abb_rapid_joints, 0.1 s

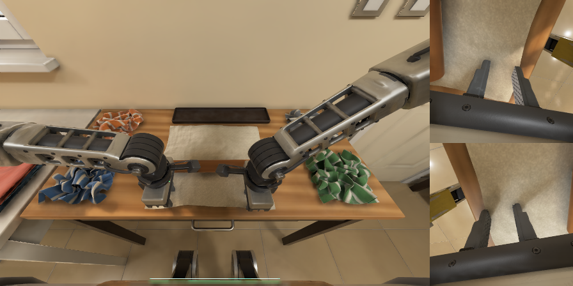R joints 104 24 -132 130 -104 54 16, 276 -99 813, 0 0 -100, 100 1 0, 34. L joints 75 44 -100 132 -113 83 2, 283 131 820, 0 0 -100, -100 -1 0, 34. Torso joints 385. Base. Head 0 50. Camera 117 0 1254, 65 0 -76, 0 -100 0
T_ROB_R: MoveAbsJ [104.0,23.5,-131.6,130.1,-103.9,54.3,15.9], vmax, fine, tool0;
T_ROB_R: g_MoveTo 34.1;
T_ROB_L: MoveAbsJ [74.6,44.1,-100.4,132.3,-112.7,82.5,1.6], vmax, fine, tool0;
T_ROB_L: g_MoveTo 34.0;
Set_torso [385.0];
Set_base [0.0,0.0,0.0];
Set_head [0.0,49.7];

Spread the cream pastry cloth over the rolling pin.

T_ROB_R: MoveAbsJ [103.5,23.4,-131.8,129.8,-104.4,54.2,16.0], vmax, fine, tool0;
T_ROB_L: MoveAbsJ [74.4,44.1,-100.4,132.1,-112.8,82.4,1.4], vmax, fine, tool0;
Set_head [0.1,49.6];
